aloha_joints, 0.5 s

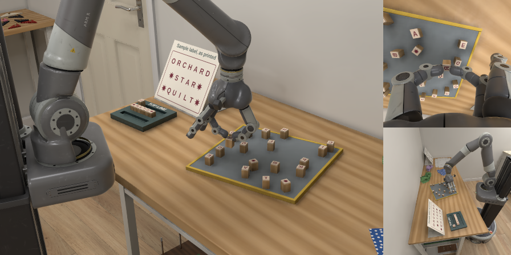R joints -9 16 -8 120 -9 55 -151, 497 26 80, -4 4 -100, -69 72 5, 11, tips 0 -20 158, 30 106 172, 0 15 160, -30 101 174. Torso joints 679. Base. Camera 45 -1201 748, 24 87 -44, 95 -30 -5
[-0.156, 0.274, -0.134, 2.087, -0.154, 0.960, -2.640, 0.08, 0.000, -0.020, 0.158, 0.030, 0.106, 0.172, 0.000, 0.015, 0.160, -0.030, 0.101, 0.174, 0.679, 0.000, 0.000, 0.000]

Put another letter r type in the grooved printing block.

[-0.360, 0.256, -0.004, 2.093, -0.190, 1.004, -2.715, 0.00, 0.000, -0.016, 0.155, 0.030, 0.100, 0.174, 0.000, 0.008, 0.156, -0.030, 0.099, 0.175, 0.679, 0.000, 0.000, 0.000]
